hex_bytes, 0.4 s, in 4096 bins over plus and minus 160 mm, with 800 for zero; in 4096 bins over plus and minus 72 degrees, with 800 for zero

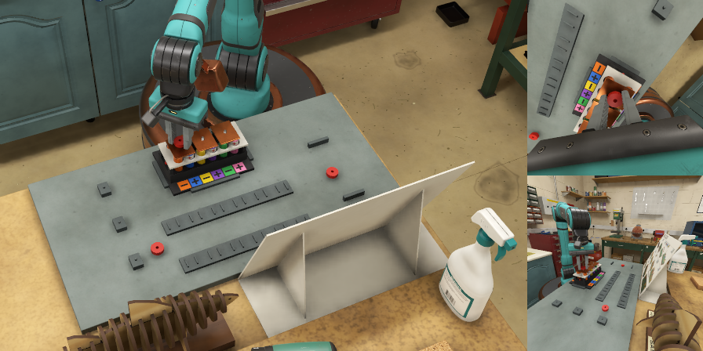R -115 1297 1171, 0 100 0, -92 0 38, 25. Base. Camera 1411, 4 77 64, 100 -5 0

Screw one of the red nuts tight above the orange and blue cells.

8008048028007FDC4CFFF800800800
